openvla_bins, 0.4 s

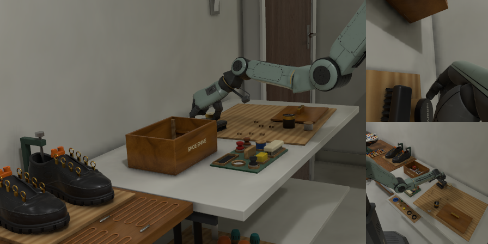R 79 -6 1831, -8 68 73, -97 10 -20, 39, tips 19 17 148, 20 96 150, 8 52 90, -13 49 79. Base. Camera 481, -5 -97 -24

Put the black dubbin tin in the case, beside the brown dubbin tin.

128 128 128 128 128 128 65 128 132 128 128 122 128 128 128 128 128 128 128 128 128 128
